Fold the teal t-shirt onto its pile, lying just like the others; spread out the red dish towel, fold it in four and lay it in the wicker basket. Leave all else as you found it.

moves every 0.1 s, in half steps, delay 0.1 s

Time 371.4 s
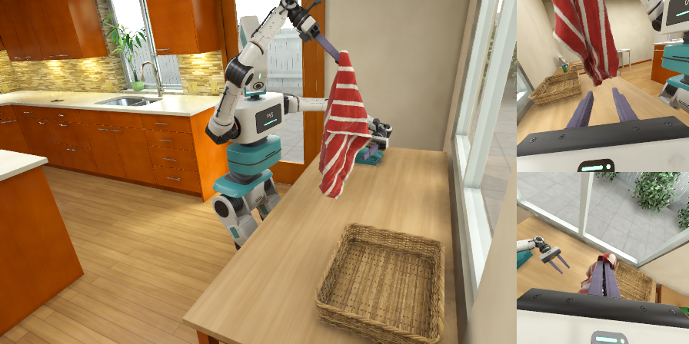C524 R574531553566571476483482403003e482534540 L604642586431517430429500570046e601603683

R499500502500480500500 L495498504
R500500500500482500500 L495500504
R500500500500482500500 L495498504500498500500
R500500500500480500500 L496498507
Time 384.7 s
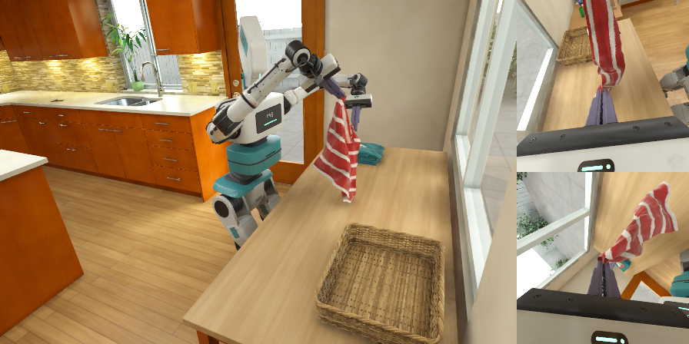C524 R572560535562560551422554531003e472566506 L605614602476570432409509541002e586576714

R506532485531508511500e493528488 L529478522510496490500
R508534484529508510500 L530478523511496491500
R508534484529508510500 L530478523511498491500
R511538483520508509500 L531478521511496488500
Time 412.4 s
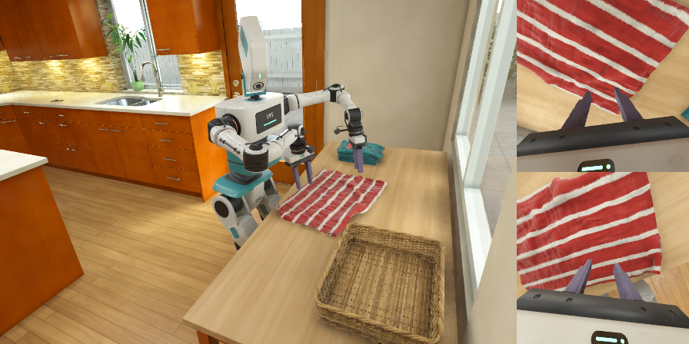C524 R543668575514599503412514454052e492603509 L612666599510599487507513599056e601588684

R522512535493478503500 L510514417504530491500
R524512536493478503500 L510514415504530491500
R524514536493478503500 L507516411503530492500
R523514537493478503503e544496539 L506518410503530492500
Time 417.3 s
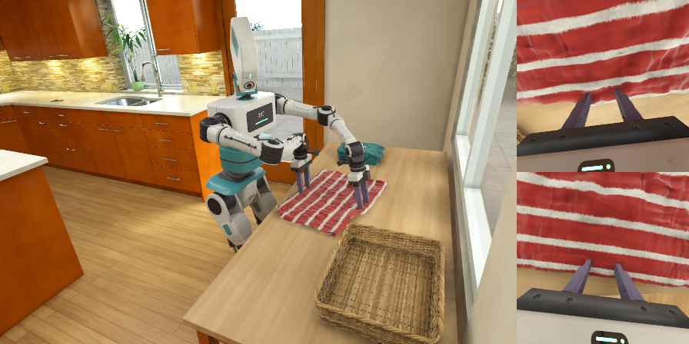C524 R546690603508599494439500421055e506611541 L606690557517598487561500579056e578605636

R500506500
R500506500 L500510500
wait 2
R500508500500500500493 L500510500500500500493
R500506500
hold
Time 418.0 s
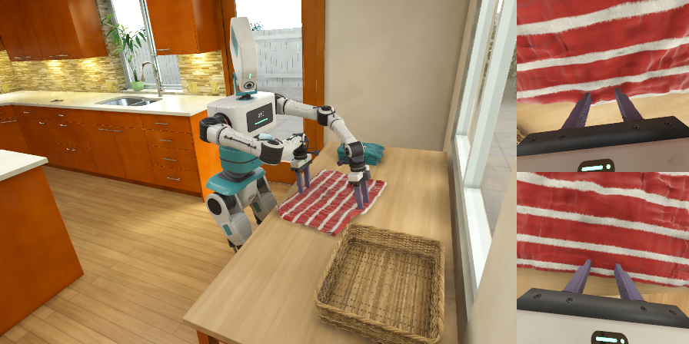C524 R546690603508599494439500421055e506611541 L606690556517598487561500579056e578605636

hold
R501506498500500500493 L502510501500500500493
hold
hold
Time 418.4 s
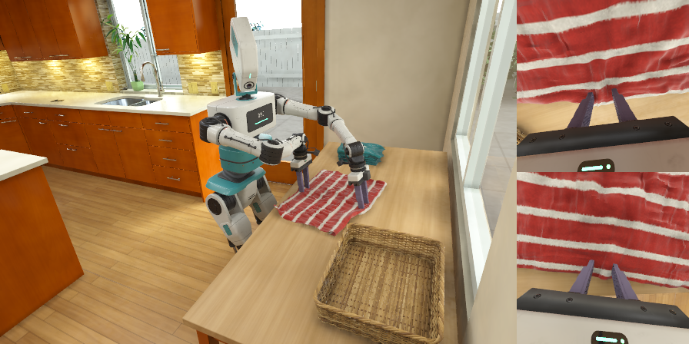C524 R546690603508599494439500421042e506611541 L606690556517598487561500579043e578605636

hold
R501508498500500500493 L501510503500500500492
hold
R500506500
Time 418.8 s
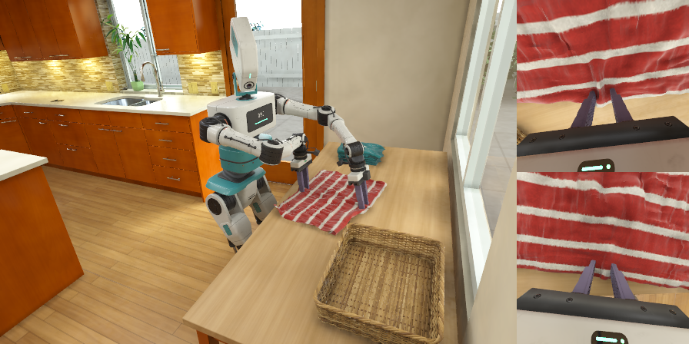C524 R546690603508599494439500420035e506611541 L606690556517598487561500579035e579605636

hold
R501506498500500500492 L500510500502500501493
hold
hold
hold
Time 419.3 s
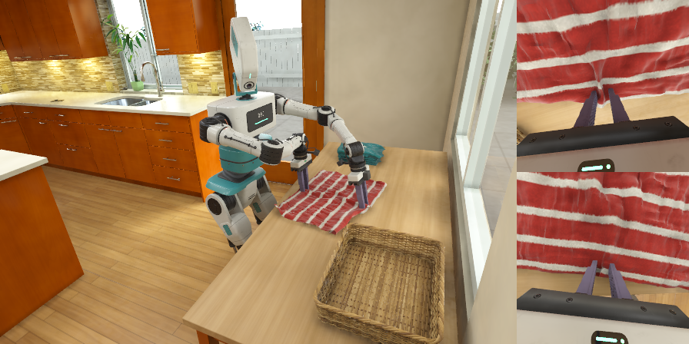C524 R546690603509599494439500420027e506611541 L606690556517598487561500579028e578605636

R500508500500500500493 L499510502500500500493
hold
hold
R498506499 L502512501
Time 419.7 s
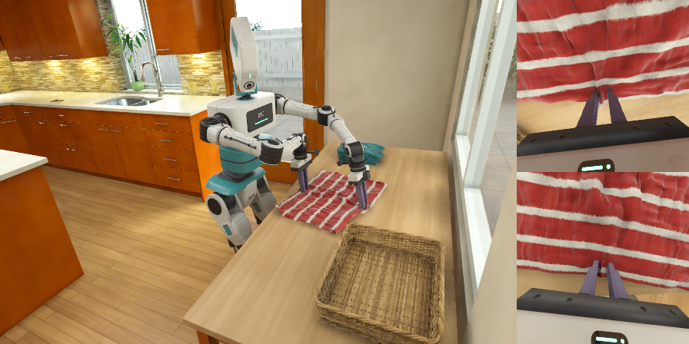C524 R546690603509599494439500421021e506611541 L606690556517598487561500579022e579605636

R498506499500500500492 L502512501502500501492
hold
R501508498 L499512502
hold
R501506498502500501494 L499512502500500500494
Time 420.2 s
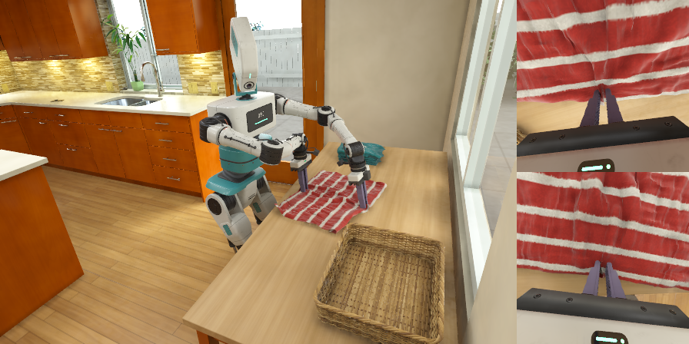C524 R546690603509599494439500420014e506611541 L606690556517598487561500579014e578605636

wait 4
R500508500 L501510503
hold
hold
L499512502
R501506498
hold
hold
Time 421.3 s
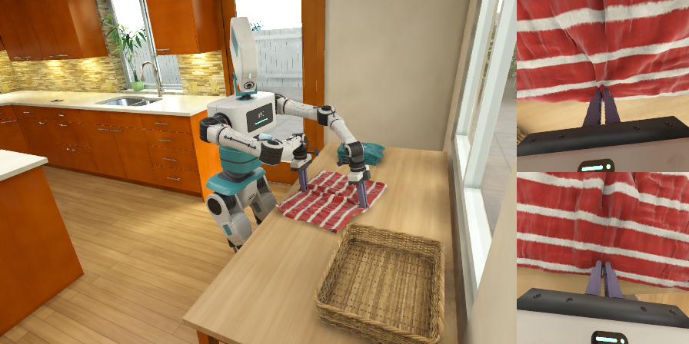C524 R546690603509599494439500420008e506611541 L606690556517598487561500579008e579605636

hold
hold
R500508500
hold
hold
hold
hold
R501506498
hold
hold
hold
hold
R500508500
hold
hold
hold
hold
R501506498
hold
hold
hold
R500508500
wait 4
R501506498
hold
hold
hold
R500508500
hold
hold
hold
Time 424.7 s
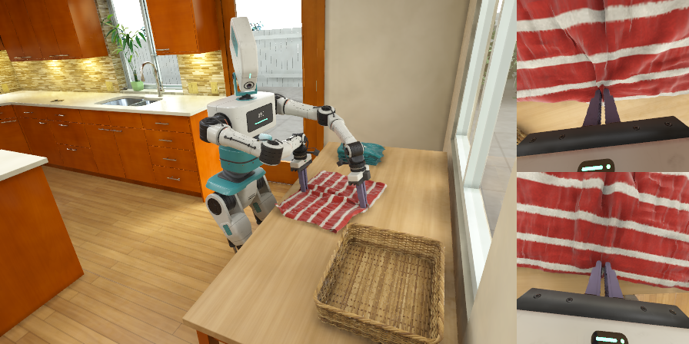C524 R546690603509599494440500420008e506611541 L606690556517598487561500579008e578605636

hold
hold
R501506498
hold
hold
hold
R500508500
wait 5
R501504498 L501510503
L501508503
R502502501 L499506502
R500500500 L499504502
hold
R501500498500500500495
hold
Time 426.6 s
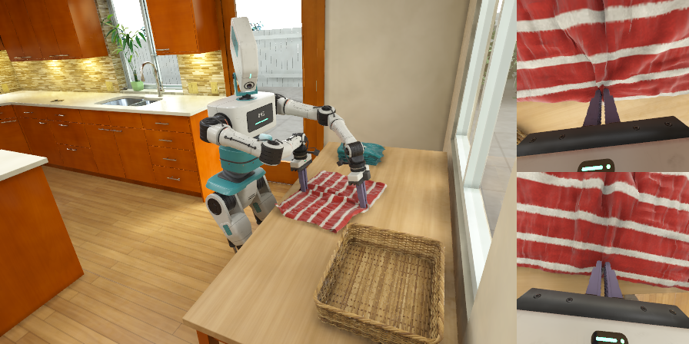C524 R546690603508599494439500420007e506611541 L606690556517598487561500579008e579605636

L500502500
R500490500 L500492500
R500476500 L500480500502500501495
R500460500499502502500 L502462501
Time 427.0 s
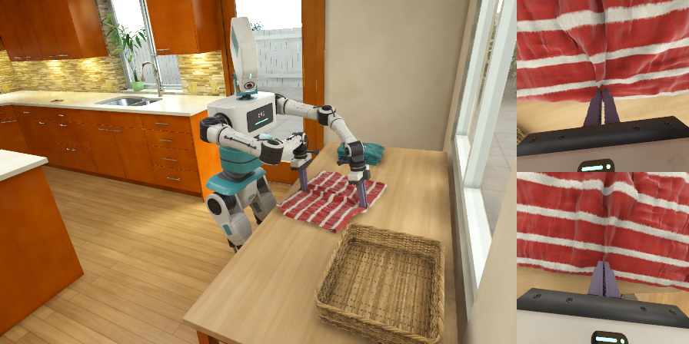C524 R546688603508599494439501420002e506611540 L606688556517598487561500579007e579605636

R500448500 L500448500
R499438502 L500436500
R500432500 L500432500
R501428498 L500428500
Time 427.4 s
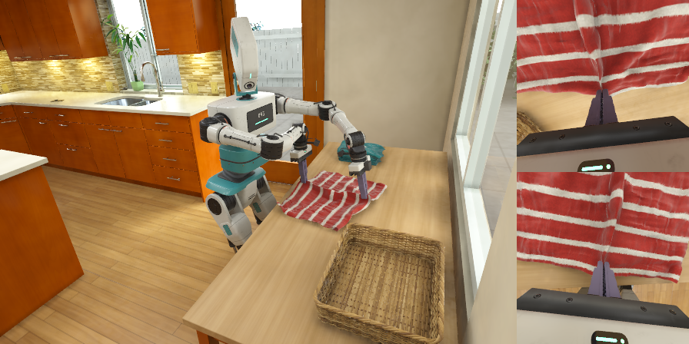C524 R546676603508599494439500421002e507606540 L606676556517598488561500579003e580599637

R500428500e503458499 L500428500501500503500
R500428500e503454499 L500428500
R500426500 L500426500500498500500
R497426498500494500500 L502424504500494500500
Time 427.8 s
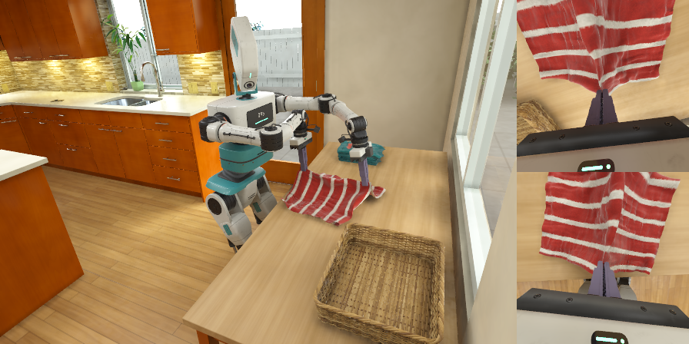C524 R546660603508599494439500421002e507597540 L606661556515598488561500579003e580591638

R496424495500486500500 L504422508500488500500
R493422486500482500500 L509422516500482500500
R488420475499480502500e479448481 L514422522500478500500
R484426470499478502500e471436478 L519426530500478500500
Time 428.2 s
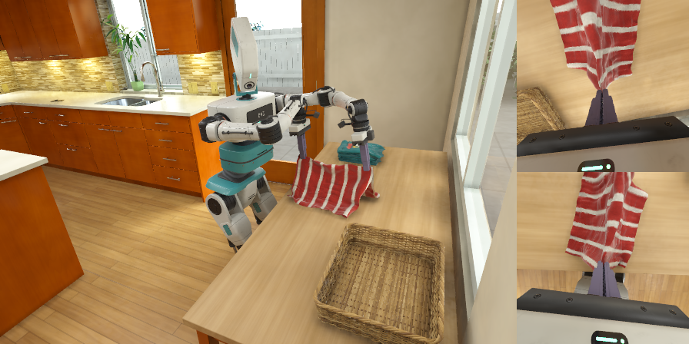C524 R545643600509599495447500415002e506589538 L608643559517598489552500585003e580582639

R483434469500476500500e468448476 L519432532500478500500
R484446470500476500500e469458479 L519446532500476500500
R486460471497478501500e471462483 L520460531500476500500
R491470470497476501500e475476483 L519470530500476500500
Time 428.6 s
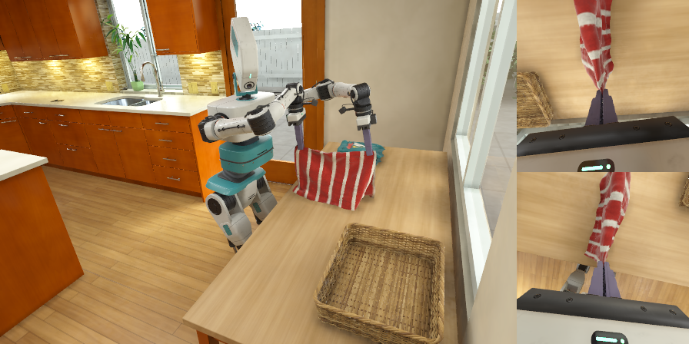C524 R541629594510599496463500407002e499577533 L612630566519598492536501593003e580575643

R497474469497476501500e478488483 L519474530499476502500
R502476465497476501500e480492484 L519476530499474502500
R506478463497476501500e477486484 L519478530498474499500
R510482461496474502500e476480486 L519482530498476499500
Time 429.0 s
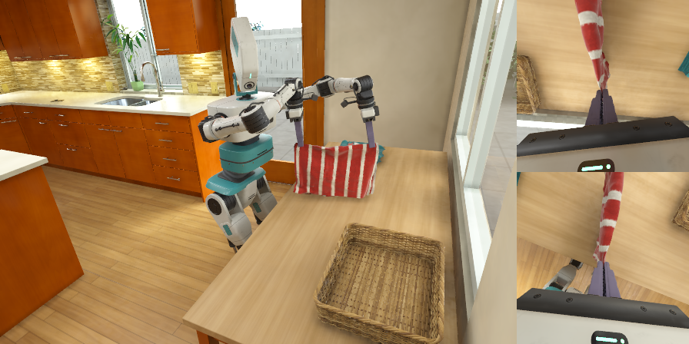C524 R541623586510599496481498402002e494573529 L616624572519598494518502598003e581572646

R514484459497474501500e479488488 L520482528497476501500
R516486458497476501500 L520486528497474501500
R518486459497476501500 L520488528497474501500
R520490460496476499500 L519490525500476500500
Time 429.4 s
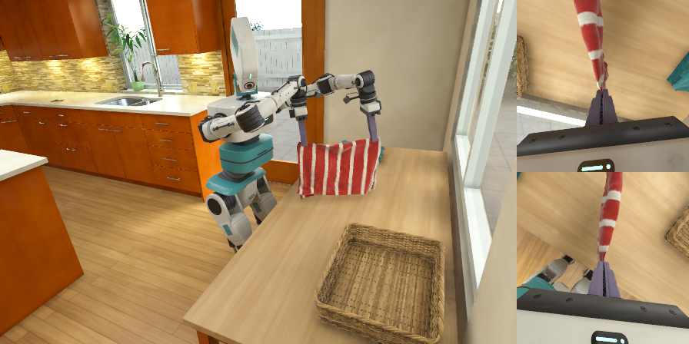C524 R544620577510599496500496400002e489571526 L620620579520598496499504600003e582570650

R523494460496476499500 L518492524498476499500
R524496461496476499500e489492495 L515496520496476499500
R526496462492476497500e485480497 L518498520492476497500
R531496461491476496500e491486499 L519498518491476496500
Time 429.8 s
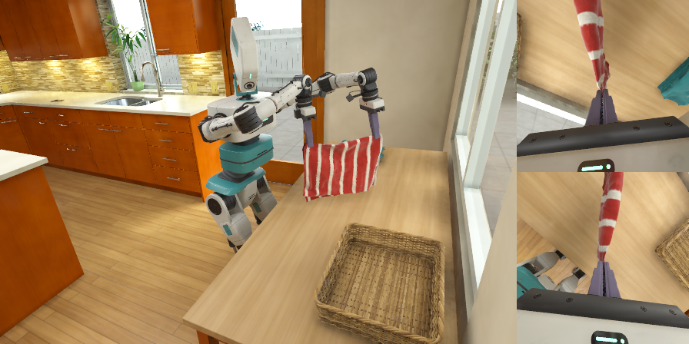C524 R549618569511599495518493402002e487571524 L624619584521598497481507598003e583569654

R535498459489478495500 L519498518491478496500
R541500458489478495500 L520498516491478496500
R545500458489476495500 L523500516491478496500
R548498458489476495500 L523498516491478496500
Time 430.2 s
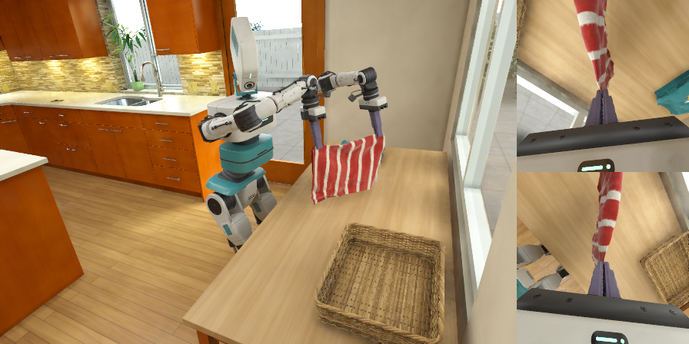C524 R557618560516598490535485407002e487570524 L628618587525597494465515592003e585569660

R552498455490478493500 L523500513491478496500
R553498454490478493500 L523498509491476496500
R551500453489478495500 L523500506491476496500
R551500453489478495500e510500510 L523500501489478495500
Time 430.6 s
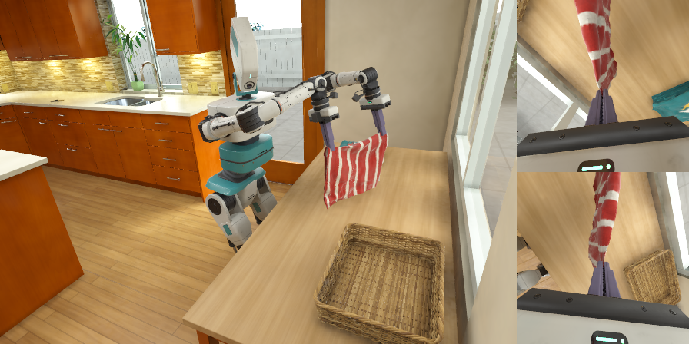C524 R569618550521597486549477416002e489572526 L633618590529595492450522584003e586569663

R551500453489478495500e510500510 L523500499489480495500
R553498451490480493500e510504507 L521500495490480493500
R551500450490482490500e511514502 L520500489491482492500
R549502449488486489500 L521502483491486492500
